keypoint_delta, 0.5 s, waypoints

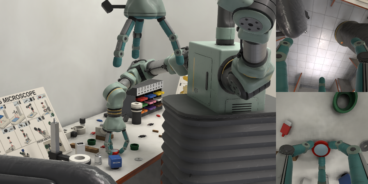R -89 619 1738, 0 100 0, 49 0 -87, 40, tips 0 -30 146, 23 13 146, -24 14 145. L 17 132 996, 1 100 0, -25 0 97, 142, tips 0 82 147, 71 -41 147, -71 -41 147. Base. Camera 638, 0 21 98, 100 -2 0

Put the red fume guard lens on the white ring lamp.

R500484499506500488492500514t500511496i486492494m514492494 L500500500 B500500500
